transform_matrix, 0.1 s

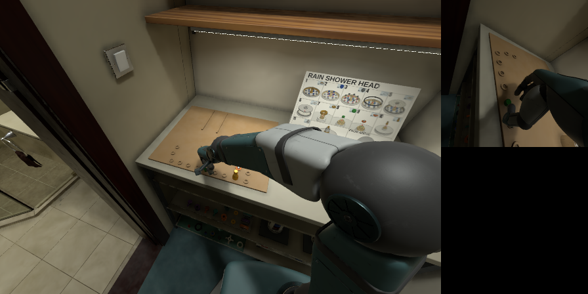R 420 352 23, 0 0 -100, 73 68 0, 14, tips 17 27 106, 17 67 107, 6 44 75. Base. Camera 18 193 581, 68 17 -71, 24 -97 0
matrix: -0.680 0.733 0.002 0.420 0.733 0.680 -0.002 0.352 -0.003 0.000 -1.000 0.023; gripper: 0.014; thumb: 0.017 0.027 0.106; index: 0.017 0.067 0.107; middle: 0.006 0.044 0.075
base: 0.000 0.000 0.000

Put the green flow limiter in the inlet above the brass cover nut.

matrix: -0.683 0.731 0.002 0.419 0.731 0.683 -0.001 0.354 -0.002 0.001 -1.000 0.011; thumb: 0.017 0.026 0.106
